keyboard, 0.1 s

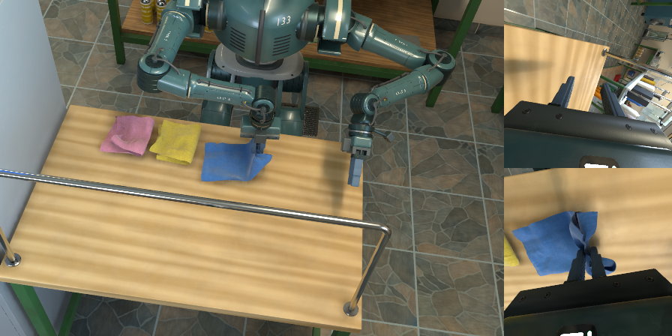R 111 1337 1106, -1 100 0, 100 1 -2, 12. L 362 1253 938, -9 65 -75, -7 -76 -65, 49. Base. Camera 2210, 6 79 61, 100 -7 0

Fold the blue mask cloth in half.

R> a6 r1 l1 x5
